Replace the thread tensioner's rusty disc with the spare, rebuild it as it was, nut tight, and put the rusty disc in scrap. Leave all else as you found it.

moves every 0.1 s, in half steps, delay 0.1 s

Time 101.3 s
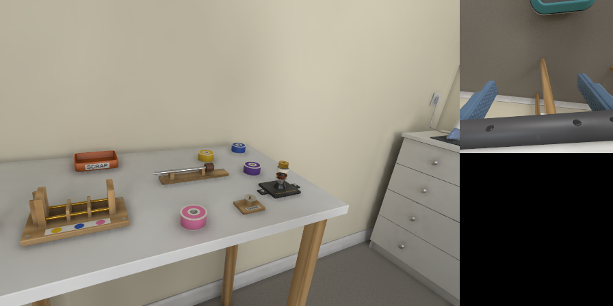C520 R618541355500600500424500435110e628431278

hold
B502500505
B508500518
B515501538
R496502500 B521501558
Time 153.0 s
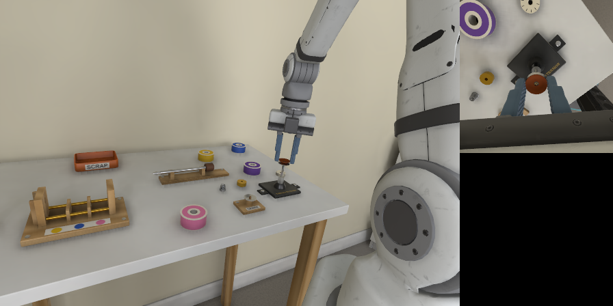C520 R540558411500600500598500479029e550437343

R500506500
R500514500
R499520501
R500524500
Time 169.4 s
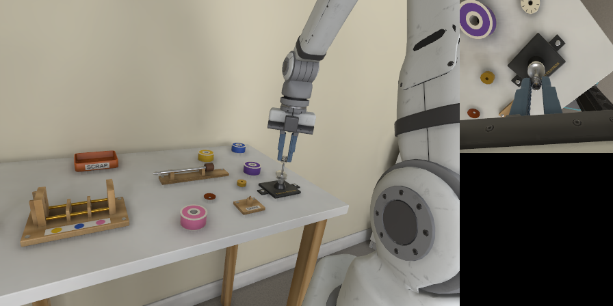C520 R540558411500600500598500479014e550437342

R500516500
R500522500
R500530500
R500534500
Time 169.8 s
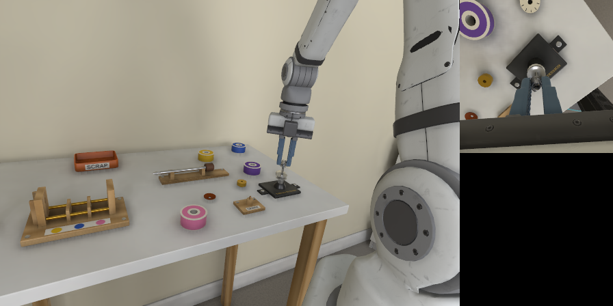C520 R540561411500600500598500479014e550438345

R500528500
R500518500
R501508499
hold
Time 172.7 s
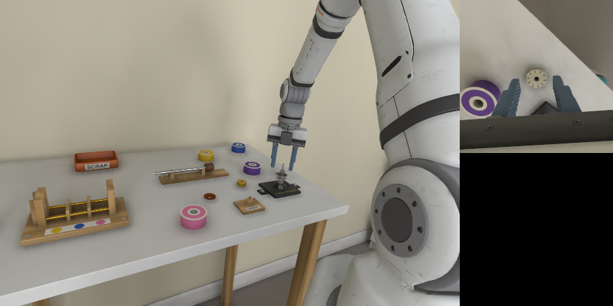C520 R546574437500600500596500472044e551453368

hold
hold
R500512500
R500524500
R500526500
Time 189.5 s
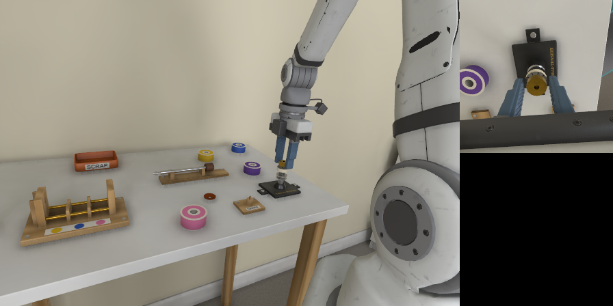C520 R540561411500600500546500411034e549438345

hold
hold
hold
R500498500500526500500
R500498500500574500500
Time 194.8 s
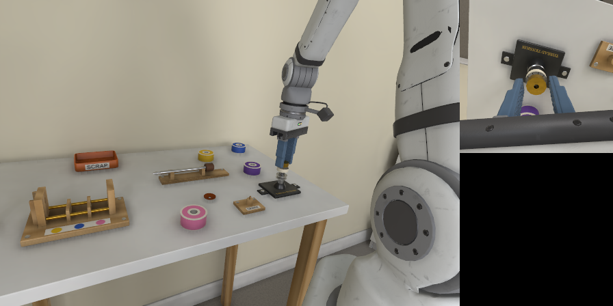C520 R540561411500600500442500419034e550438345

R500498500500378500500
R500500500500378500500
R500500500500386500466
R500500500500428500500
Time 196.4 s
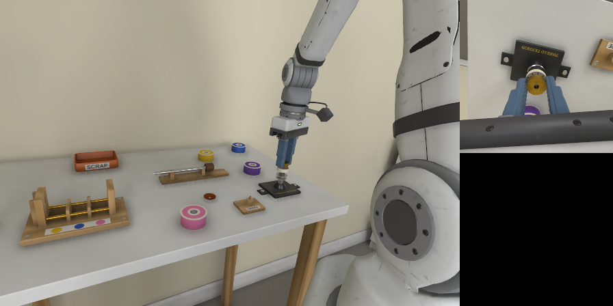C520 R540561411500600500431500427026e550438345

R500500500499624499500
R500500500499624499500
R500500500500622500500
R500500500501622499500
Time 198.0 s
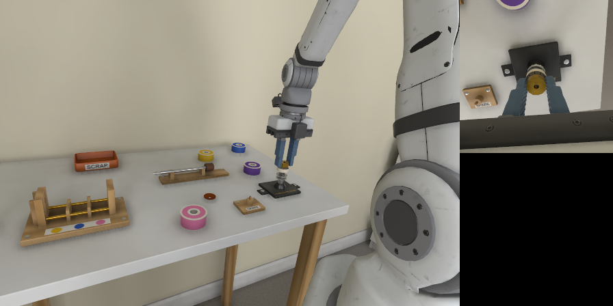C520 R540561411500600500592500540026e550438345

hold
R499500501500498500510
R499500501500498500508
hold
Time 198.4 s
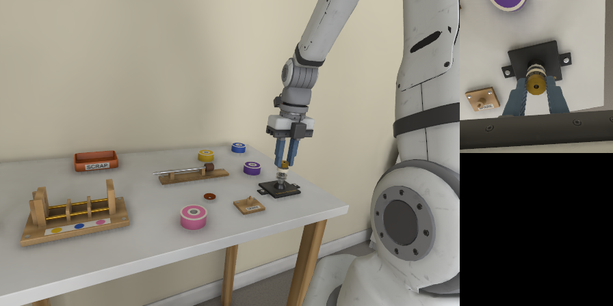C520 R540561411500600500594500535026e550438345

hold
R500500500500490500500
R501498499500450500500
R500500500500406500500
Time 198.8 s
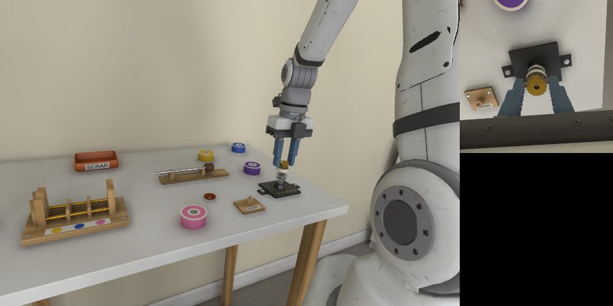C520 R540561411500600500591500542034e550438345

R500500500500382500500
R500500500500378500500
R500498500500378500500
R500500500500378500500
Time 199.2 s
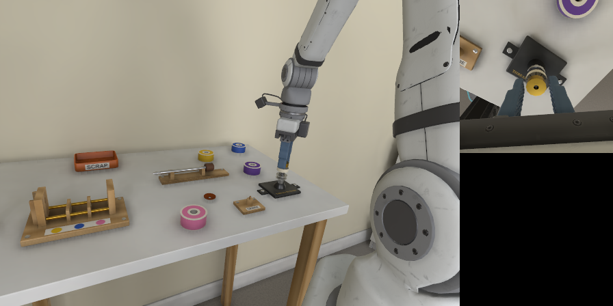C520 R540561411500600500529500596034e550438345

R500500500500378500500
R500500500500378500500
R500500500500378500500
R500500500500376500500
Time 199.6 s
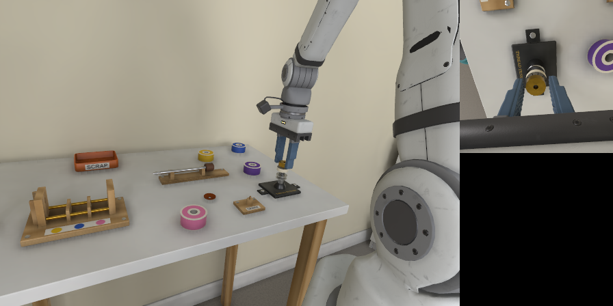C520 R540561411500600501443499582034e550438344

R500500500499376499500
R501498499499378499500
R500500500500378500500
R500500500500378500500
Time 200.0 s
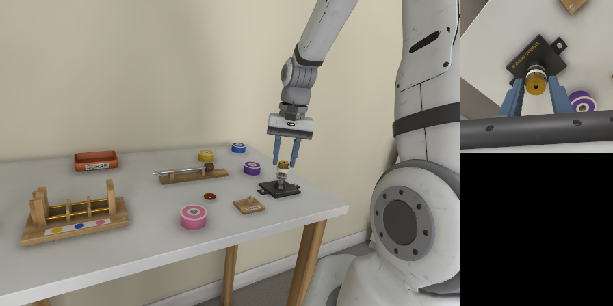C520 R540561411500600500402500517034e550438345

R500500500500378500500
R500500500500378500500
R500500500500378500500
R500500500500378500500
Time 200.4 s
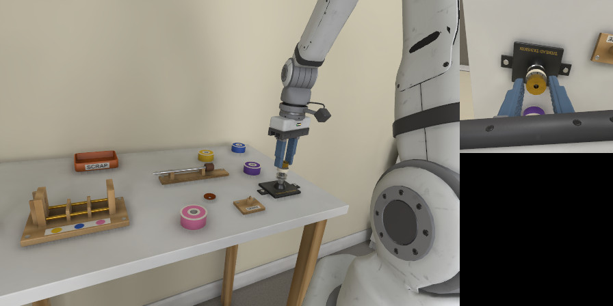C520 R540561411500600500433500426034e550438345

R500498500500378500500
R500498500500378500500
R500500500500378500500
R500500500500386500466
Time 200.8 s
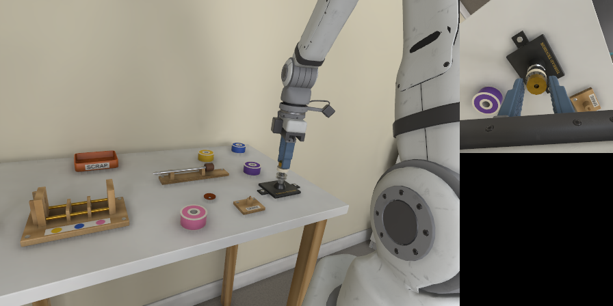C520 R540561411500600500516500401034e550438345

R500500500500426500500
R500500500500472500500
R500500500
hold
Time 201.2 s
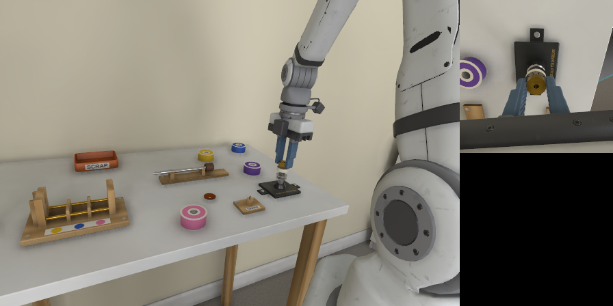C520 R540561411500600500557500418026e550438345

hold
R500500500500508500500
R500500500500550500500
R500500500500596500500
R500500500500618500500
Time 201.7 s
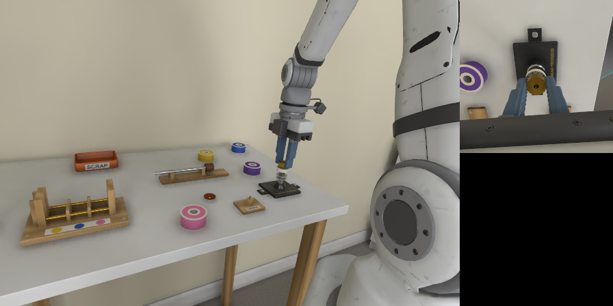C520 R540561411500600500544500410025e550438345

R500500500500622500500
R500500500500622500500
R500500500500622500500
R500500500500622500500
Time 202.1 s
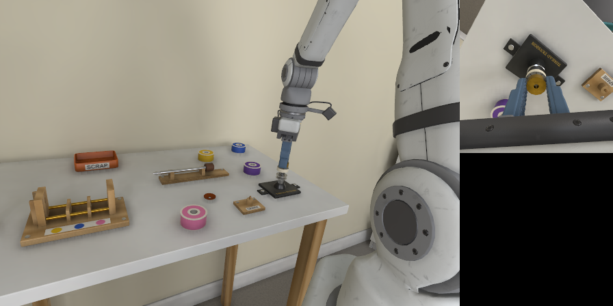C520 R540561411500600500469500405025e550438345

R500500500500622500500
R500500500500622500500
R500500500500622500500
R500500500500624500500
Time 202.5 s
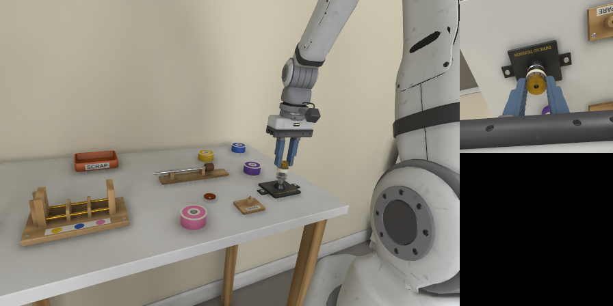C520 R540561411500600500403500475025e550438345

R500500500500624500500
R499500499500622500500
R499500499500622500500
R499500499500622500500
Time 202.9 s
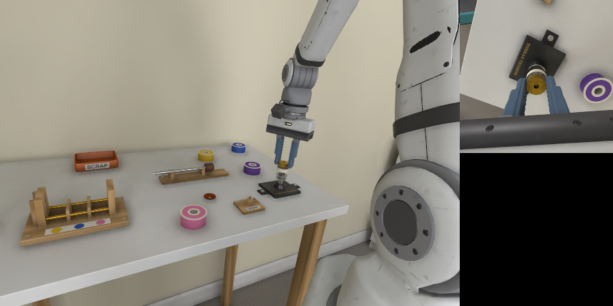C520 R540561411500600500414500552025e550438345

R499500499500622500500
R497500500500622500500
R497500500500622500500
R499500501500622500500
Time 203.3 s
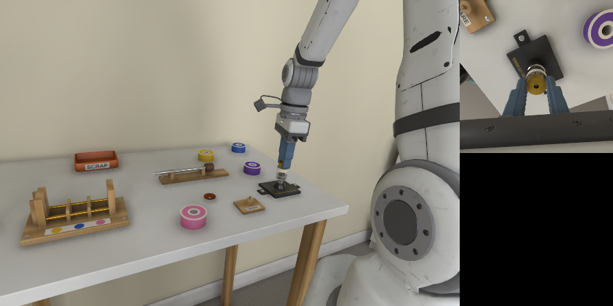C520 R540561411500600501487499599025e550438345

R499500501500622500500
R499500501500624500500
R499500501500616500500
R499500501500572500500
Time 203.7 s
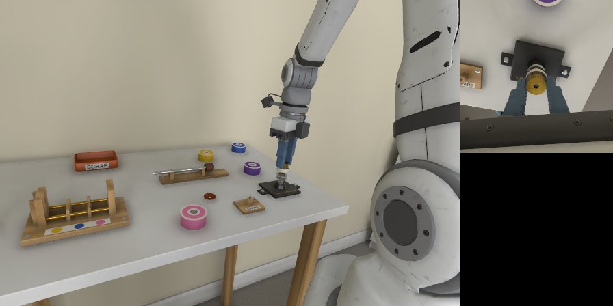C520 R540561411500600500577500564025e550438345

R499500501500526500500
hold
hold
R499500501500500500510
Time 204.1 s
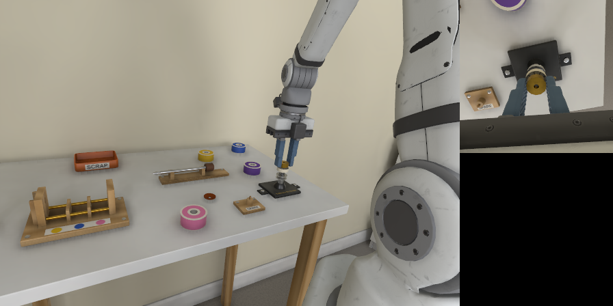C520 R540561411500600500593500536025e550438345

R499500501500500500509
hold
hold
R500500500500490500500
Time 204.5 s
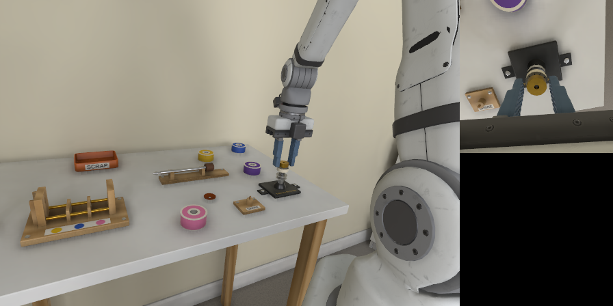C520 R540561411500600500594500535034e550438345

R500500500500448500500
R500500500500404500500
R500500500500384500500
R500500500500380500500
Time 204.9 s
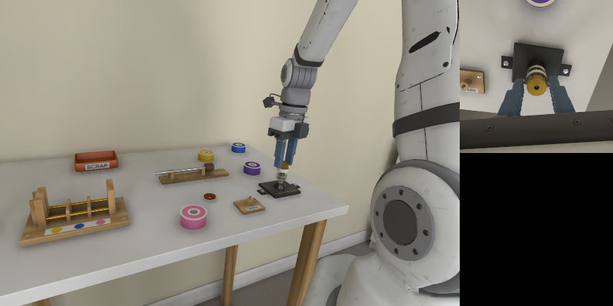C520 R540561411500600500567500574034e549438345

R500500500499378501500
R500500500499376501500
R500500500500378500500
R500498500500378500500
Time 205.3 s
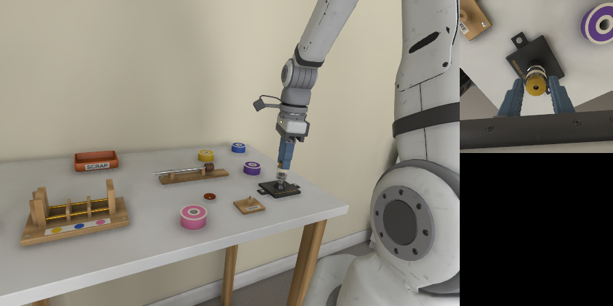C520 R540562411500600500484500599034e550438345

R500498500500378500500
R500500500500378500500
R501500499500378500500
R500500500500378500500
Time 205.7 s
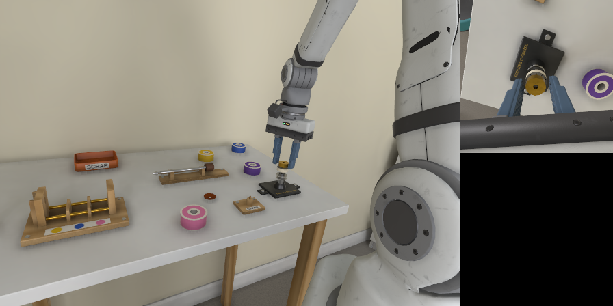C520 R540561411500600500419500559034e549438345

R500500500500378500500
R500500500500378500500
R500500500500378500500
R500500500500378500500
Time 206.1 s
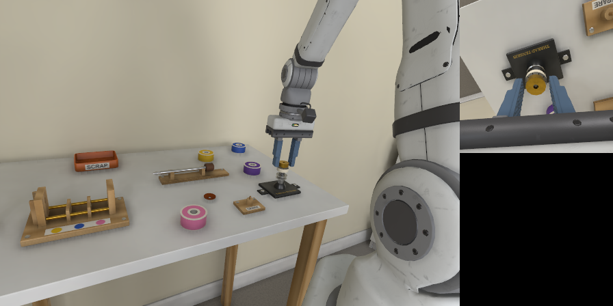C520 R540561411500600500407500463034e550438345

R500500500500376500500
R500500500500376500500
R500500500500378500500
R500498500500378500500
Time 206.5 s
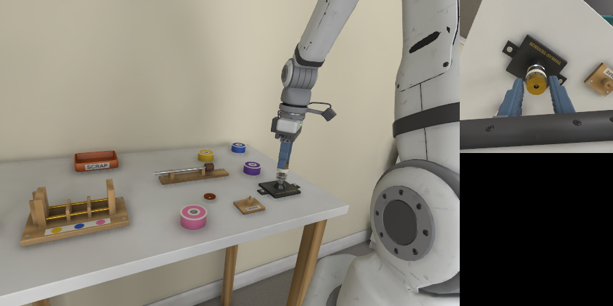C520 R540562411500600500472500404034e550438345

R500498500500378500500
R500500500500378500500
R500500500500378500500
R500500500500386500466
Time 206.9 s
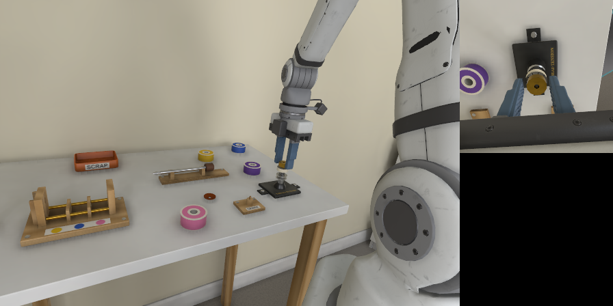C520 R540562411500600500557500418034e550438345

R500500500500428500500
R500500500500472500500
hold
R499500501500508500500
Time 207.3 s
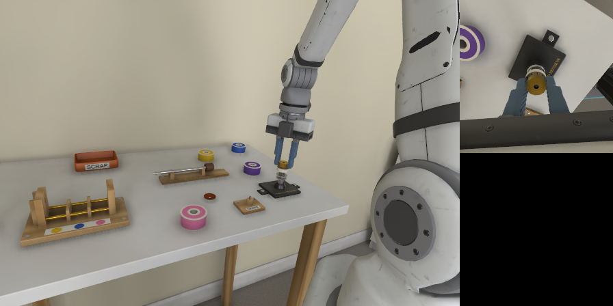C520 R540561411500600500587500450025e549438345

R499500501500552500500
R499500501500596500500
R499500501500618500500
R500500500501624499500
